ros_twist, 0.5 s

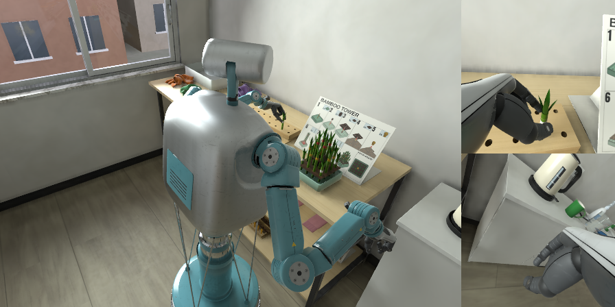R 324 -500 59, 0 0 -100, 82 -57 0, 13, tips 15 27 124, 15 67 125, 7 44 74. L 675 306 106, 19 -68 -71, -96 -27 0, 13, tips 16 -27 124, 15 -66 125, 7 -43 74. Base. Camera -452 -688 879, 50 65 -57, 81 -59 2

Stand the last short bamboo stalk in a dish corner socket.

right_twist: {linear: {x: 0.000, y: 0.000, z: 0.000}, angular: {x: 0.00, y: 0.00, z: 0.00}}
right_gripper: {position: 0.013}
right_thumb: {thumb_x: 0.000, thumb_y: 0.000, thumb_z: 0.000}
right_index: {index_x: 0.000, index_y: 0.000, index_z: 0.000}
right_middle: {middle_x: 0.000, middle_y: 0.000, middle_z: 0.000}
left_twist: {linear: {x: 0.000, y: -0.001, z: -0.001}, angular: {x: 0.00, y: 0.00, z: 0.00}}
left_gripper: {position: 0.007}
left_thumb: {thumb_x: -0.002, thumb_y: -0.007, thumb_z: 0.002}
left_index: {index_x: 0.000, index_y: 0.010, index_z: 0.000}
left_middle: {middle_x: 0.000, middle_y: 0.000, middle_z: 0.000}
cmd_vel: {linear: {x: 0.000, y: 0.000}, angular: {z: 0.000}}
